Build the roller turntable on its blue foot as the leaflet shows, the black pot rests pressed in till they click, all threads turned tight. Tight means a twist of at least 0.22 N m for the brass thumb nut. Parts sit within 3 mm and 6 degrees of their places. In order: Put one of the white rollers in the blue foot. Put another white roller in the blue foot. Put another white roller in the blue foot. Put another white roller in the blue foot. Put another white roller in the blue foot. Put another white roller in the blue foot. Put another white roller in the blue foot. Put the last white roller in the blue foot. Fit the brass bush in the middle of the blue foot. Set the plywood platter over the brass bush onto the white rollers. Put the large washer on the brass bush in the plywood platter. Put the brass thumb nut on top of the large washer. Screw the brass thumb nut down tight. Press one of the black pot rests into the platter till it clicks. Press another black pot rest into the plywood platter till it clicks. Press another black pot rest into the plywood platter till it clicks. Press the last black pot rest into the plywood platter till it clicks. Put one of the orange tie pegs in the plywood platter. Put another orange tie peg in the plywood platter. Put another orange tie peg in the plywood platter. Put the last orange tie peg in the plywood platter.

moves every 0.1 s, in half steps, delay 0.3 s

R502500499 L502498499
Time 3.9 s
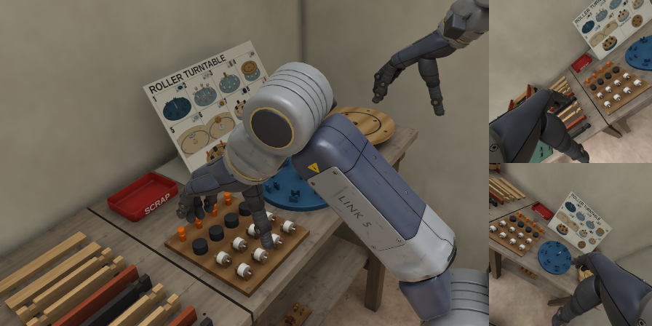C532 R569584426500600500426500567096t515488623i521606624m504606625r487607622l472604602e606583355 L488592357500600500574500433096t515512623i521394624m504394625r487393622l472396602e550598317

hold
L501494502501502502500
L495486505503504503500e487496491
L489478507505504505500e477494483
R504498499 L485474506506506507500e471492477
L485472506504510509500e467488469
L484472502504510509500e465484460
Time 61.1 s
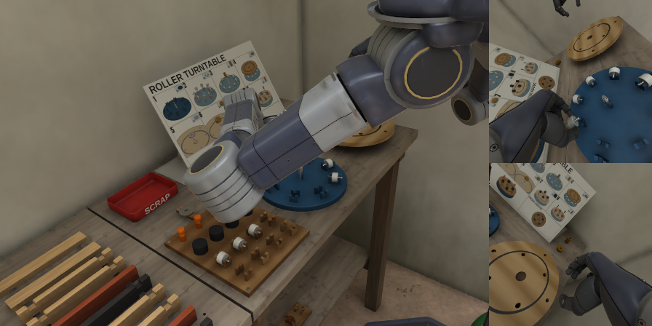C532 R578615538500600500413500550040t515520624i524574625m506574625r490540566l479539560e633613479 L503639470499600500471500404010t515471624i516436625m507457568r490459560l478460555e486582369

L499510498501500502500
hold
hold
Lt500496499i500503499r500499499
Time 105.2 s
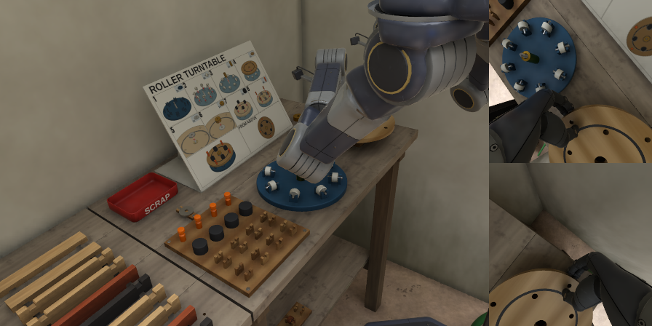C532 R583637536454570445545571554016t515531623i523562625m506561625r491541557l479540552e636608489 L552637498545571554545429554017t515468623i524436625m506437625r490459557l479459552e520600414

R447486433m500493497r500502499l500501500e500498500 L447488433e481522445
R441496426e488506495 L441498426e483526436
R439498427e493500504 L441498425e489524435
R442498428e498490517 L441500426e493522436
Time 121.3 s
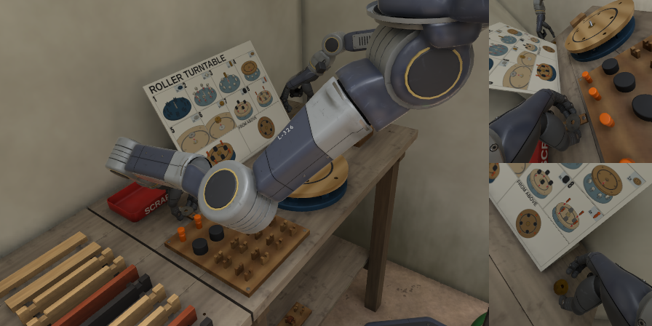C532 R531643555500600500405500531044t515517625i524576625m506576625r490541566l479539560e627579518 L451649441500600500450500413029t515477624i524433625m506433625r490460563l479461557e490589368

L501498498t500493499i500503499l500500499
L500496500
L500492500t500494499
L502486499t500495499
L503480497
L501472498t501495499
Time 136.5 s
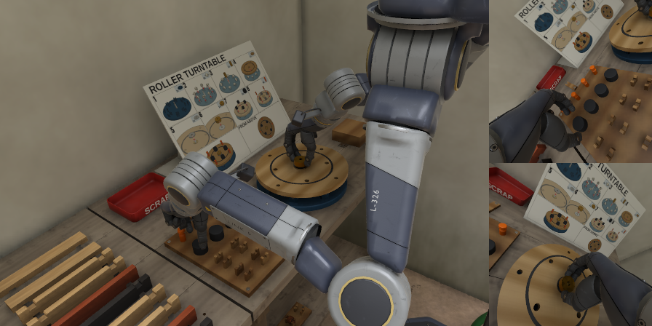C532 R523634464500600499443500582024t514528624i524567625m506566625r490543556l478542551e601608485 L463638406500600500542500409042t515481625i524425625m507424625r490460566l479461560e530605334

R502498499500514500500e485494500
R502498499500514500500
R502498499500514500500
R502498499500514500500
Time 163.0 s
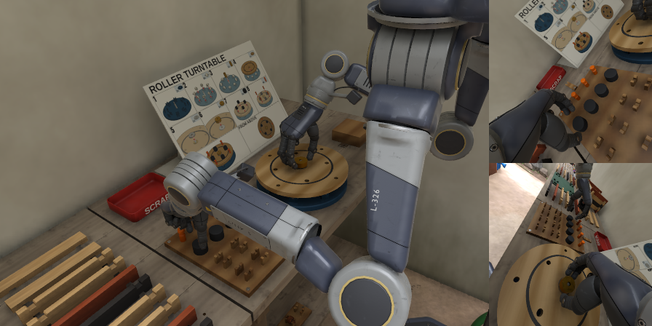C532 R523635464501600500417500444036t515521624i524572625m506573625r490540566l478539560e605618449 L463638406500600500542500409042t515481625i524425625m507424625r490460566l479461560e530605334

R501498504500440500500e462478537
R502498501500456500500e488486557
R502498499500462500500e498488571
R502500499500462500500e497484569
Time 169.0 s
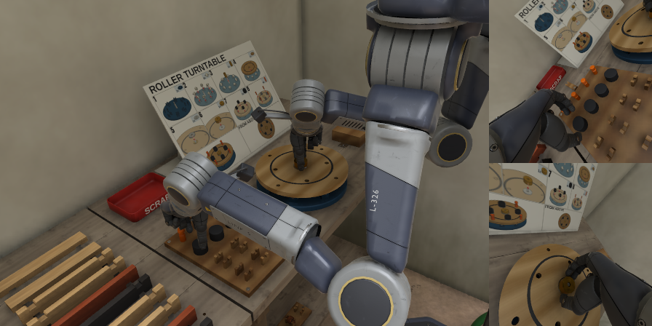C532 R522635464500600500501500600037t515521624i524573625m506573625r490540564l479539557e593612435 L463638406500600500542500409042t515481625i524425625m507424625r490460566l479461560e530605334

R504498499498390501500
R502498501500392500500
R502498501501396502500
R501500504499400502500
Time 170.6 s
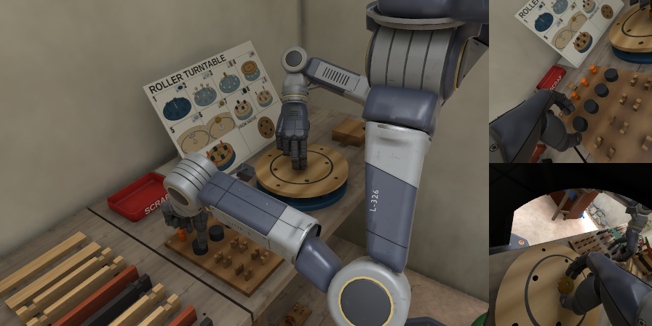C532 R522635464500600500490500401037t515521624i524573625m506573625r490540566l479539559e585610462 L463638406500600500542500409042t515481625i524425625m507424625r490460566l479461560e530605334

R501500498500444500500e481460575
R501500498500436500500e472448576
R504500499500428500500e461436566
R504500501500418500500e451420556
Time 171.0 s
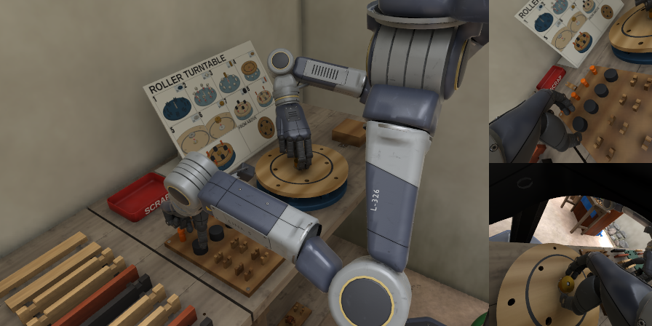C532 R522635464500600500526500403037t515521624i524573625m506573625r490540566l479539559e583604478 L463638406500600500542500409042t515481625i524425625m507424625r490460566l479461560e530605334

R502500499500412500500t500502500i500497500m500497500e443412542
R502500499500420500500t500510500i500490500m500495500e448422522
R504498499500436500500i500495500m500495500e458440507
R504498501500462500500t501500500i500499499m500499499
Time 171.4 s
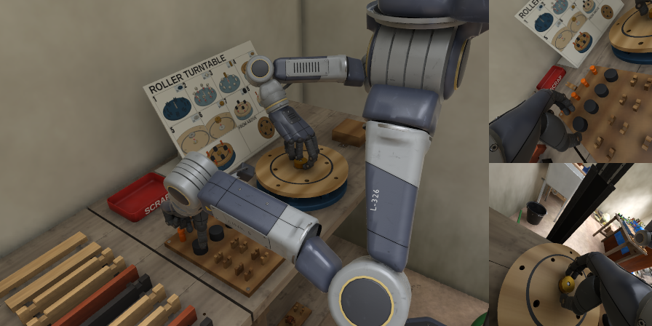C532 R522635464500600500577501436036t515521624i524572625m506572625r490540566l479539559e573587490 L463638406500600500542500409042t515481625i524425625m507424625r490460566l479461560e530605334

R504500499500488500500t501507498i499496498m500495498r500500498l500501499
R502500501500520500500t501518494i498490497m500490496r500500497l501500498e504490514
R502500501500550500500m500491497r500500497l501500497e517486533
R504498499500578500500i499491498m500490497r500500497l501501497e542506543
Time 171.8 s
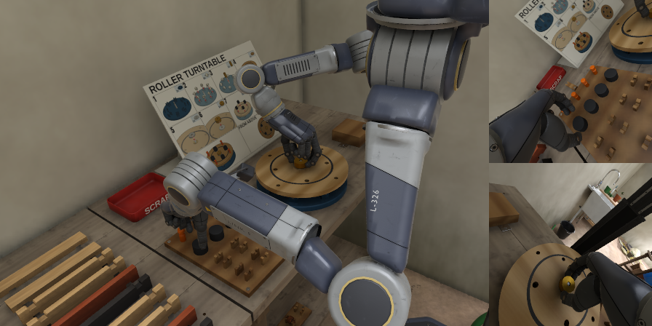C532 R522635464500600500593500462029t515525624i524569625m506569625r490540566l479539559e568579491 L463638406500600500542500409042t515481625i524425625m507424625r490460566l479461560e530605334

R504498499498600501500t502519495i499489498m499489497r500500497l501500497
R502498499499608502500t503521493m499488496r500500497l500500498
R502500499501610502500r500500497l500500498
R502500499500610500500r500501497l500500498
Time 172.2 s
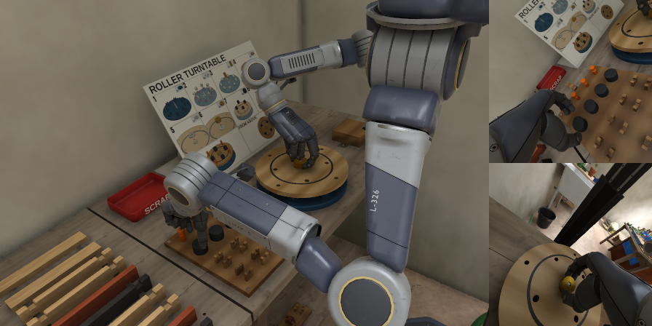C532 R523635464500600500559500419025t514528624i524567625m506568625r490540562l479540555e577582500 L463638406500600500542500409042t515481625i524425625m507424625r490460566l479461560e530605334

R502500499500610500500t502523492i498488496m500487495l500501498
R502500499500610500500r500501498
R502500499500608500500t502524491r500501498l500501499e590558466
R502500499500608500500t502525491l500501499
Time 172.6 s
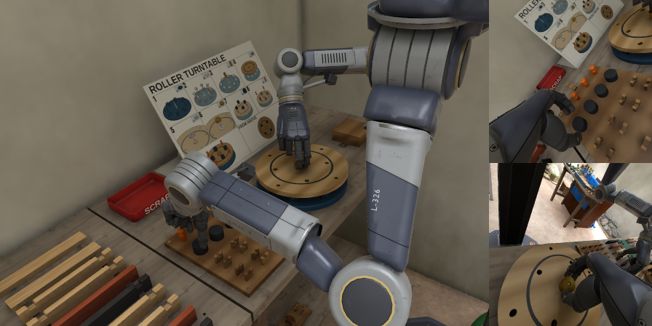C532 R523635464500600500479500402025t515528624i524567625m506568625r490541558l479540553e599596502 L463638406500600500542500409042t515481625i524425625m507424625r490460566l479461560e530605334

R502500499501610502500
R500498500502610501500r499501499l500501499
R501498502502610499500
R501500502500610500500
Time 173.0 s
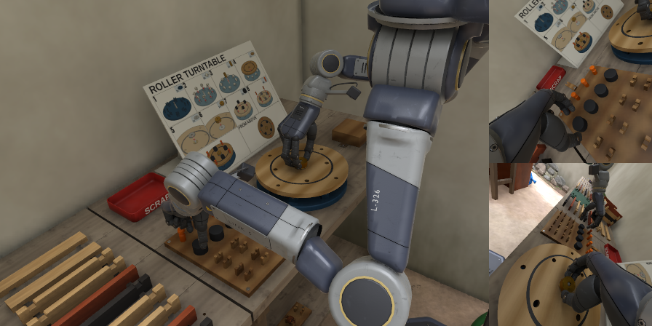C532 R523635464500600500419500441024t515528624i524566625m507568625r490542556l478541551e613605495 L463638406500600500542500409042t515481625i524425625m507424625r490460566l479461560e530605334

R500500500502610499500
R502500501502610499500e449500488
R501500504502610499500
R501500504502612499500
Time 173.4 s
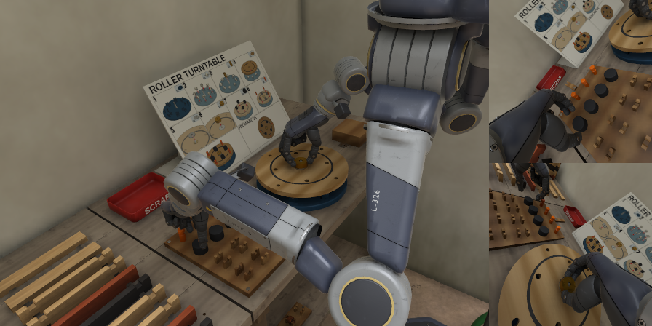C532 R523635463500600499405500531024t513528624i524566625m507568625r489542556l478542551e617616473 L463638406500600500542500409042t515481625i524425625m507424625r490460566l479461560e530605334

R503498503500608500500
R503498503500580500500t508525491m498485494r500501500
R505498505502548499500
R505496505500532500500t513524491e477496477
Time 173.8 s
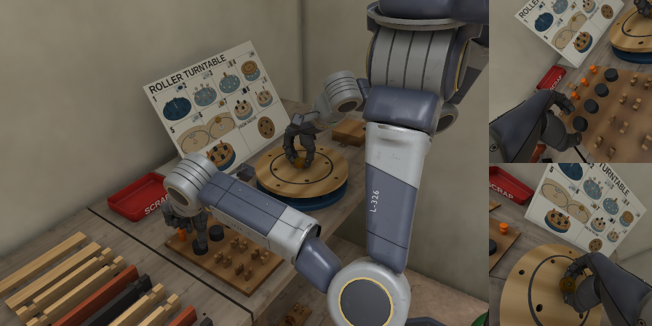C532 R522635463500600500449500586024t510528623i525565625m507569625r489542556l478542551e604614474 L463638406500600500542500409042t515481625i524425625m507424625r490460566l479461560e530605334

R505496503500528500500e492508444
R507498502499524498500t514525491i498492498e499512434
R509498504499514498500
hold
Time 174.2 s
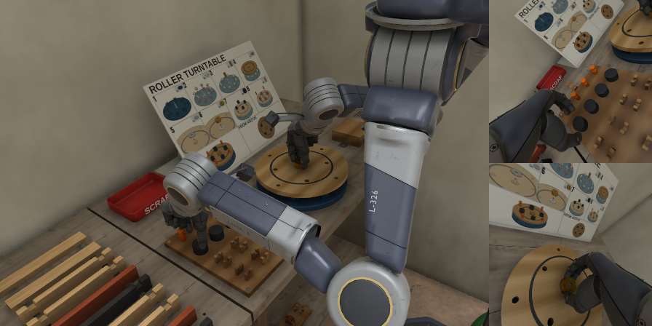C532 R522635463499600500485499599023t509528623i525564624m506569625r490543556l478542551e593613466 L463638406500600500542500409042t515481625i524425625m507424625r490460566l479461560e530605334

Rt513524492i496490497m500484494
hold
R507498502499498498500t508515496i497494498m500490497
R507498502499488498500t501503500i500499500m500498500
R507498502499484498500t500499500i500501500m500501500
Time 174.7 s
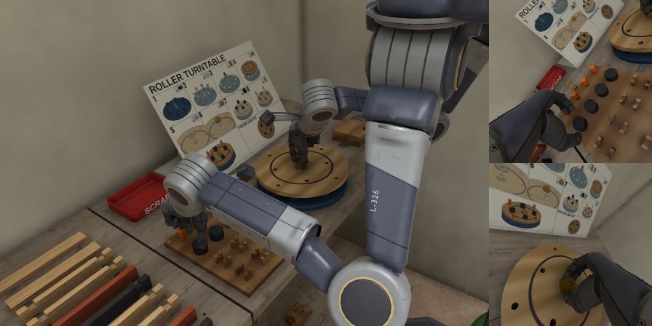C532 R522635463499600500490499599023t510529623i526564625m505569625r490543556l478542551e594613462 L463638406500600500542500409042t515481625i524425625m507424625r490460566l479461560e530605334

R507500502500490500500t500498500i500502500m500503500
Rt500498499i500503499m500504499
Rt500497500i500503500
Rt500498500i500502500m500500499
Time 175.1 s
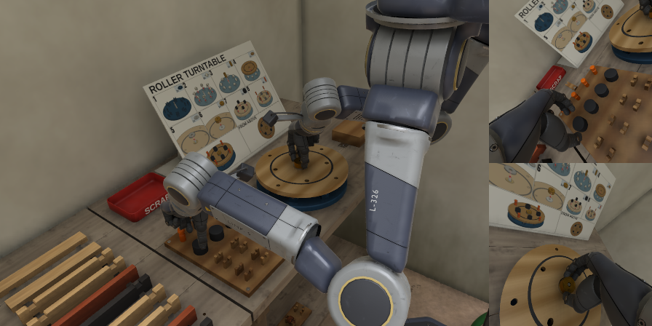C532 R522635463500600501482499598026t511527624i526566625m505570626r490543556l478542551e595614462 L463638406500600500542500409042t515481625i524425625m507424625r490460566l479461560e530605334

Rm500498500
R502492499t502498500i499502500r500499502l500499501 L502504499
R502474501t503498501i498501500m501500501r500498506l501498505 L504518501
R509462510500494500500t503495501i498504500m501504500r500499504l501499504 L504528501
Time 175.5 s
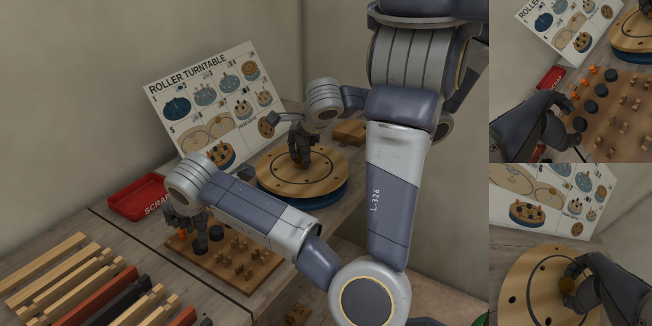C532 R523635464500600501481499598033t510524623i526570625m505573624r490543556l478542551e596614462 L463638406500600500542500409042t515481625i524425625m507424625r490460566l479461560e530605334

R526466528499482498500t502496501i499504500m501504500r501497504l501499506 L504528501
R547474554498468499500r500498504 L504520501t500492500i500507500m500507500
R566480578498456501500t501499500l500499504 L504508501t500487500i500512500m500512500
R580484591500448500500r500500502 Lt500488500i500512500m500512500
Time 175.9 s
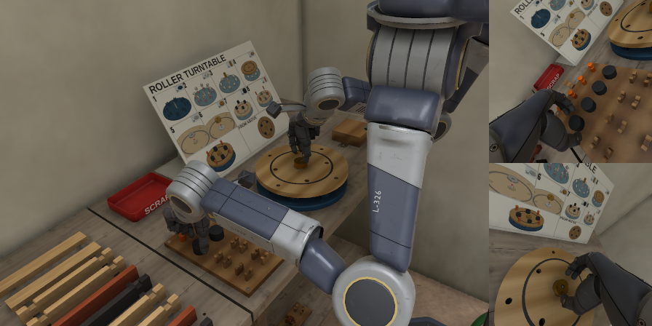C532 R525629466500600500475500597040t514519624i524574625m506575625r490541561l479540556e597614463 L463644406500600500542500409042t515481625i524425625m507424625r490460566l479461560e532606335

R585486596502444499500r500501502 Lt501490498i499505499m499504499
R583486596502442499500 Lt503474490i498510496m499511494r500500497l500500498
R581486597502442501500 Lt505460481i497518493m499518491l501500497
R582486598502442501500 Lt505459479i497521492m499521490r500500497
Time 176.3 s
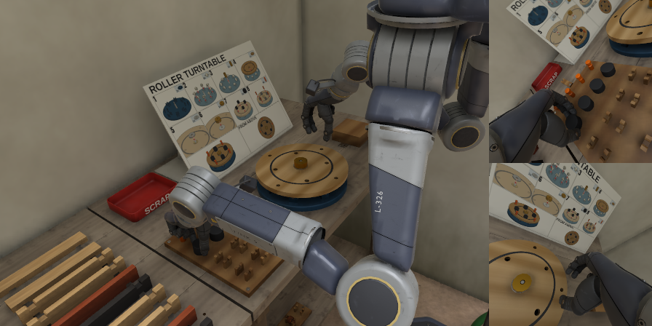C532 R539625483500600499446501584042t515518624i524575625m506575625r490539565l478539559e614619460 L464645406500600500542500409026t515474626i524434626m507433627r490460566l479461560e533607335

R584486598502442499500 Lt505459479i497523491m499523489r500500497l501499497
R580486593500446500500
R569488581500452500500 Lt504460480r500500497l500500498
R554490564502460499500 Lm501522490r500499497l500500498
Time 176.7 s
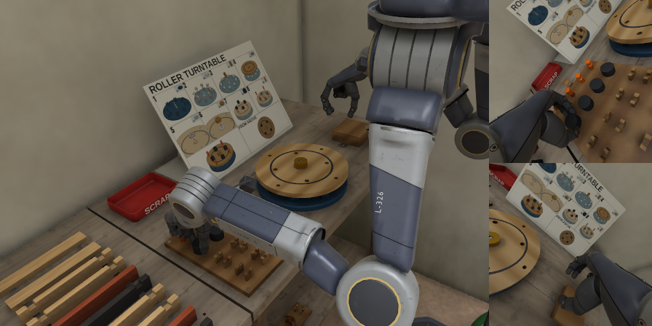C532 R557622505500600500415500553042t515518624i524575625m506575625r490540566l478539560e623619451 L464645406500600500542500409023t516470624i523433625m505432625r490460563l479461557e533607335

R538492542502472499500
R525494523500484500500 Lr500499497l500499498
R511496510500492500500
hold
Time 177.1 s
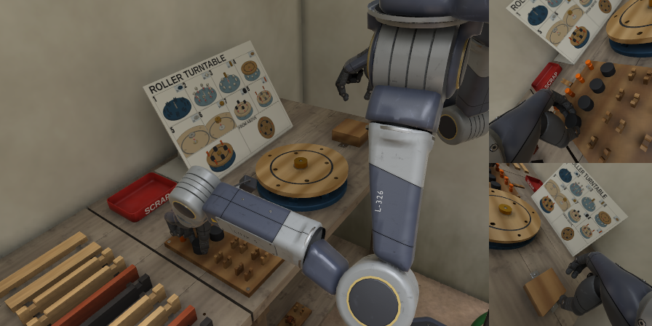C532 R570620521500600500403500523042t515518624i524575625m506575625r490540566l478539560e618618464 L464645406500600500542500409023t516470624i523433625m506433625r490459559l479460554e533607335

Lr500499499l500499499
hold
hold
hold
R501500498
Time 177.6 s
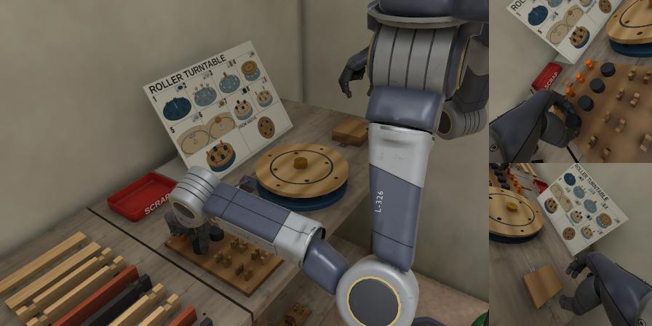C532 R572619523500600500401500517042t515518624i524575625m506575625r490540566l478539560e618617468 L464645406500600500542500409023t516470624i523434625m507432625r490458556l478459551e533607335

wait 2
L502480499t502459480r499499499
R502500499 L502458501
L506432507e469480483
L514414515
L538428542
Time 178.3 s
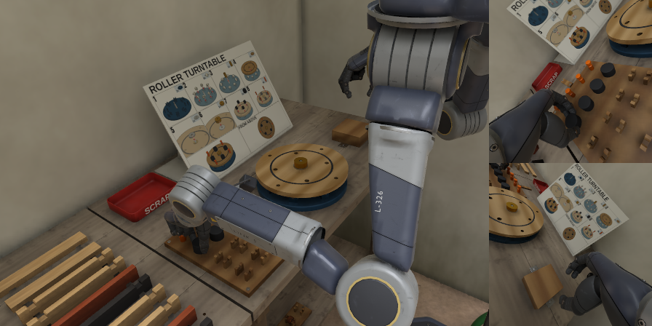C532 R572619523500600500401500517042t515518624i524575625m506575625r490540566l478539560e618617468 L464642406500600500543500409023t515470624i523434625m507432625r490457556l478459551e531606335

L560456571
L573482590
L579494597e478516543
L580498599
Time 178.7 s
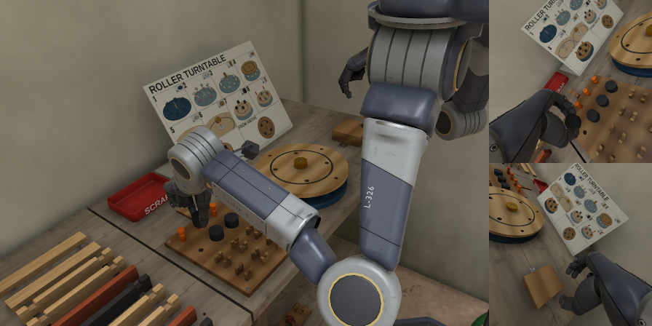C532 R572619523500600500401500517042t515518624i524575625m506575625r490540566l478539560e618618468 L467628411500600500542500409023t514471624i523434625m507432625r489457556l478458551e526603333

L580500599t505459479i497522492
L582500598
L581500597
L579498597e460500583
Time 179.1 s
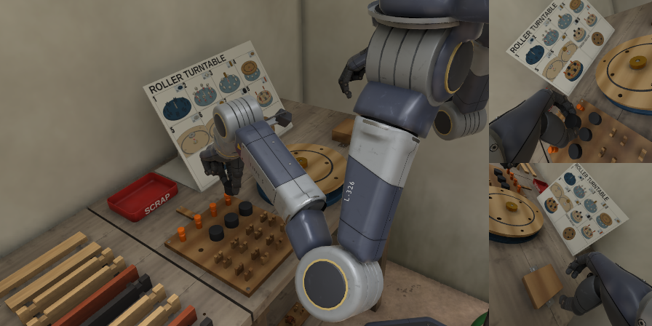C532 R572620523500600500401500517042t515518624i524575625m506575625r490540566l478539560e618618468 L484625432500600500542500409023t514471624i523434625m507432625r489457556l478458551e521606343

L580498599e455492590
L580500599e462488599
L581500595e471484603
L569502581e482484589
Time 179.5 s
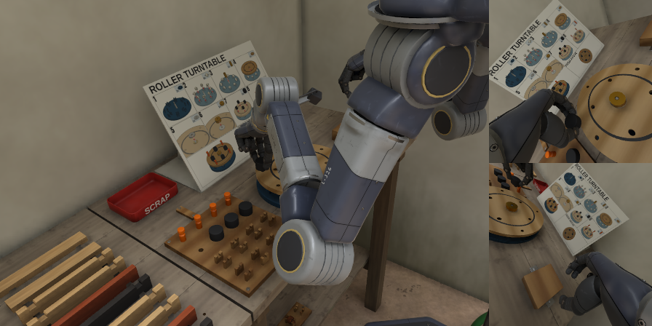C532 R572620523500600500401500517042t515518624i524575625m506575625r490540566l478539560e618618468 L501626454500600500543500410023t514471624i523434625m507432625r489457556l478458551e514609360

L554508562e494486570
L534518536
L514524513
L504518501
